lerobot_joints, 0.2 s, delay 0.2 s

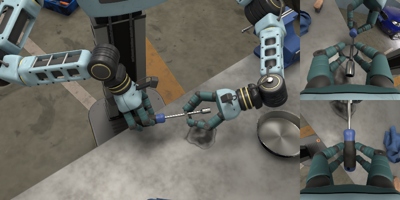R joints 52 45 -59 121 -119 78 -99, 453 -73 983, 28 35 -89, 94 -29 18, 20, tips 19 -19 129, 19 17 129, -19 21 130, -19 -21 130. L joints 52 37 -58 76 -56 75 -152, 487 50 989, -24 -87 -43, -94 9 33, 22, tips 19 19 130, 19 -19 130, -19 -19 130, -19 18 130. Torso joints 746. Camera 903 -221 1726, -55 20 -81, 33 94 0
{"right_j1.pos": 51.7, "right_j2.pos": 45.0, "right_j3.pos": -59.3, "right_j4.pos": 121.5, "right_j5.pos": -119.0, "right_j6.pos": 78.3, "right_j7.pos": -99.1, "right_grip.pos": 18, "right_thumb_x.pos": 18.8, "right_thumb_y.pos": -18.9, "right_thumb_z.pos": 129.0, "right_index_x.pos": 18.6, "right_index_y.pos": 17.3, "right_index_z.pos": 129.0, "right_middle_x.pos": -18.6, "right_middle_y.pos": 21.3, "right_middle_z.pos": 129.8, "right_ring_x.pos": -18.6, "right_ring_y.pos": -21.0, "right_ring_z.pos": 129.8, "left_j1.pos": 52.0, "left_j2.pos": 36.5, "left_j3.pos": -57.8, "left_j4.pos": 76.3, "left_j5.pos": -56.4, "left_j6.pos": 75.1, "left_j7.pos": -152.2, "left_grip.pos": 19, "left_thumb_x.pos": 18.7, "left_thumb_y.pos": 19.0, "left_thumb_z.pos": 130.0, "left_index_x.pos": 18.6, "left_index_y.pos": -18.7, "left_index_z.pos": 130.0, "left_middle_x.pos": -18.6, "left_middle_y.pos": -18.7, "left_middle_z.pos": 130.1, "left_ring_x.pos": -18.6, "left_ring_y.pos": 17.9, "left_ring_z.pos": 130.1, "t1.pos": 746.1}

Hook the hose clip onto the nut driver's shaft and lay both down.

{"right_j1.pos": 51.6, "right_j2.pos": 45.1, "right_j3.pos": -59.2, "right_j4.pos": 121.6, "right_j5.pos": -118.9, "right_j6.pos": 78.1, "right_j7.pos": -99.1, "right_grip.pos": 5, "right_thumb_x.pos": 18.7, "right_thumb_y.pos": 0.2, "right_thumb_z.pos": 121.0, "right_index_x.pos": 18.6, "right_index_y.pos": -11.7, "right_index_z.pos": 114.0, "right_middle_x.pos": -18.6, "right_middle_y.pos": -13.5, "right_middle_z.pos": 111.4, "right_ring_x.pos": -18.6, "right_ring_y.pos": 13.9, "right_ring_z.pos": 110.8, "left_j1.pos": 52.0, "left_j2.pos": 36.6, "left_j3.pos": -57.8, "left_j4.pos": 76.4, "left_j5.pos": -56.4, "left_j6.pos": 75.1, "left_j7.pos": -152.3, "left_grip.pos": 24, "left_thumb_x.pos": 18.7, "left_thumb_y.pos": 22.5, "left_thumb_z.pos": 130.3, "left_index_x.pos": 18.6, "left_index_y.pos": -22.1, "left_index_z.pos": 130.1, "left_middle_x.pos": -18.6, "left_middle_y.pos": -22.1, "left_middle_z.pos": 130.2, "left_ring_x.pos": -18.6, "left_ring_y.pos": 21.3, "left_ring_z.pos": 130.3, "t1.pos": 746.1}
